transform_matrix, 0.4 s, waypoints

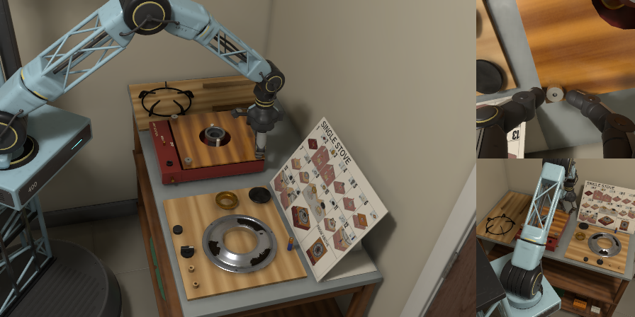R 641 491 105, 0 -1 -100, -37 93 -1, 27, tips 0 -26 176, 30 124 157, 0 24 178, -30 124 157. Base. Camera 999 -851 1247, -23 72 -65, 93 37 8
matrix: -0.927 -0.375 0.004 0.641 -0.375 0.927 -0.008 0.491 -0.001 -0.009 -1.000 0.105; gripper: 0.027; thumb: 0.000 -0.026 0.176; index: 0.030 0.124 0.157; middle: 0.000 0.024 0.178; ring: -0.030 0.124 0.157
base: 0.000 0.000 0.000

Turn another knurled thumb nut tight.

matrix: -0.410 -0.912 0.000 0.642 -0.912 0.410 -0.009 0.490 0.008 -0.004 -1.000 0.104; thumb: 0.000 -0.027 0.176; index: 0.030 0.125 0.157; ring: -0.030 0.125 0.157
